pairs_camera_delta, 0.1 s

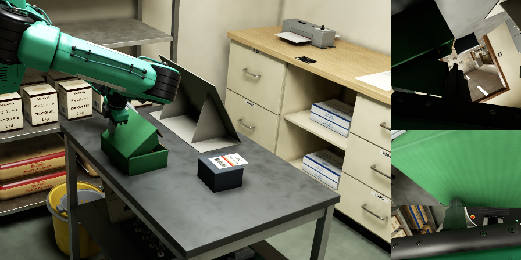R -300 -1 1917, -24 72 65, 49 67 -56, 0. L -224 -57 1998, 66 60 -45, 73 -66 19, 2. Base. Camera 1763, 6 -91 -42

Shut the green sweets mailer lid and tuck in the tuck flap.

R: position x=+1 y=+3 z=+1 grip=+1 | L: position x=+6 y=-10 z=-2 rotation rx=+8.6 ry=+7.1 rz=-12.9 grip=-1 | base forward=+0 left=+0 turn_left=+0.0
